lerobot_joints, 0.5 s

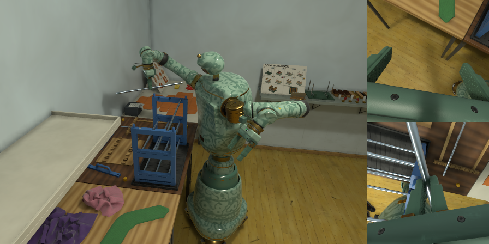R joints 133 47 -92 102 -110 136 10, 426 -226 400, -6 2 -100, -2 -100 -2, 10. L joints 86 147 -63 130 140 -70 -9, 243 526 343, 63 0 -78, -18 -97 -15, 110. Torso joints 287. Base. Camera 819 1394 1004, -32 -83 -46, -94 35 2
{"right_j1.pos": 132.9, "right_j2.pos": 47.0, "right_j3.pos": -92.3, "right_j4.pos": 102.1, "right_j5.pos": -109.8, "right_j6.pos": 136.2, "right_j7.pos": 9.7, "right_grip.pos": 9, "left_j1.pos": 86.4, "left_j2.pos": 146.8, "left_j3.pos": -63.0, "left_j4.pos": 129.6, "left_j5.pos": 139.9, "left_j6.pos": -70.2, "left_j7.pos": -9.2, "left_grip.pos": 100, "t1.pos": 287.4, "forward.pos": 0.0, "left.pos": 0.0, "turn_left.pos": 0.0}

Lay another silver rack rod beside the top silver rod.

{"right_j1.pos": 129.9, "right_j2.pos": 33.5, "right_j3.pos": -87.8, "right_j4.pos": 96.0, "right_j5.pos": -103.6, "right_j6.pos": 132.3, "right_j7.pos": 0.6, "right_grip.pos": 0, "left_j1.pos": 86.4, "left_j2.pos": 146.7, "left_j3.pos": -63.0, "left_j4.pos": 129.6, "left_j5.pos": 139.9, "left_j6.pos": -70.2, "left_j7.pos": -9.2, "left_grip.pos": 100, "t1.pos": 287.4, "forward.pos": 0.0, "left.pos": -0.2, "turn_left.pos": 0.0}
